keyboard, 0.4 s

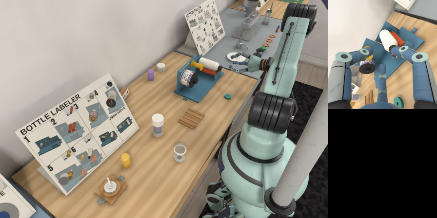R 391 703 1123, -80 25 54, 21 97 -13, 42, tips 0 -29 147, 26 15 146, -25 14 147. Base. Camera 844, 1 69 73, 100 -1 0

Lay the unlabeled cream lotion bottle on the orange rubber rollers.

> d4 r7 s2 k1 l1 x1
